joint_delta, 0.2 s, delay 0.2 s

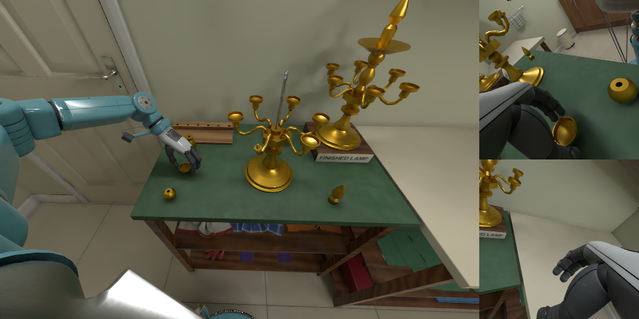R joints 126 76 -83 127 80 -95 75, 455 -332 295, 5 12 -99, 91 -41 0, 52, tips 15 13 124, 24 80 125, 6 80 125. L joints 94 71 -103 82 132 -66 -83, 460 381 30, -8 -4 -100, -16 99 -2, 53, tips 15 -14 124, 24 -81 125, 6 -82 125. Torso joints 234. Base. Camera 171 34 489, 63 30 -72, 43 -90 0

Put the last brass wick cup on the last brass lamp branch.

R500500500500500500500499t500500500i500500500m500500500 L500500500500500500501490t500495500i500506500m500506500
